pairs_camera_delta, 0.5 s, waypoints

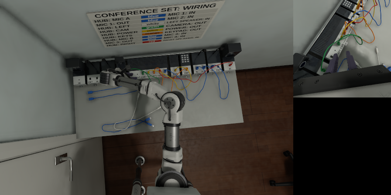R -81 -124 1204, 53 -11 84, 66 68 -33, 26. Base. Camera 1319, 0 -13 -99

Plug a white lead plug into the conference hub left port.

position x=+1 y=+28 z=-12 rotation rx=-11.7 ry=+3.9 rz=-31.6 | base forward=+0 left=+0 turn_left=+0.0
